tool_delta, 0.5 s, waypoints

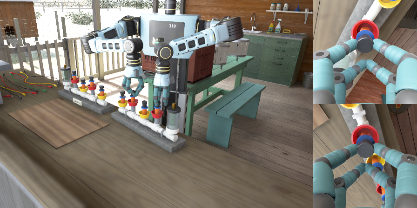R -97 408 1063, 0 100 0, 92 0 40, 18, tips 18 -16 130, 19 18 130, -19 5 130, -19 -3 130. L 34 408 951, 0 100 0, 23 0 97, 18, tips 19 17 130, 19 -17 130, -19 -2 129, -19 7 129. Base. Camera 1465, 1 40 92, 100 -3 0

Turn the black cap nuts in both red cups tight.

R500498500500500514485t502530483i499457468m500461464r500540461 L500497500500500513485t499469482i500543468m500536466r500462468 B500500500
